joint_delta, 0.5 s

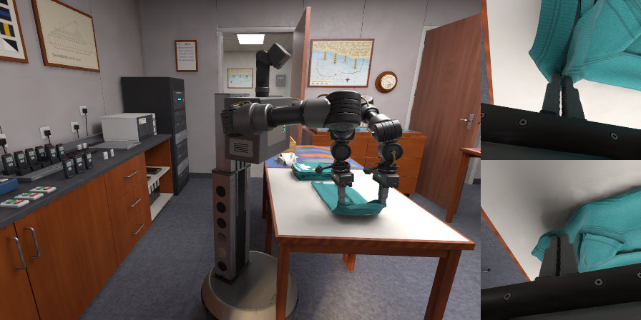R joints 100 4 -111 112 -69 -5 -12, 446 -42 84, 13 2 -99, -47 88 -5, 2. L joints 98 0 -115 70 -67 15 11, 587 36 85, 2 -4 -100, -48 88 -4, 5. Torso joints 695. Base. Camera 574 -1041 509, -50 82 -27, 85 52 0

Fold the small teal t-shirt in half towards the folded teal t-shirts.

R514479512500485518522502 L511531515548499487514498 B500500500
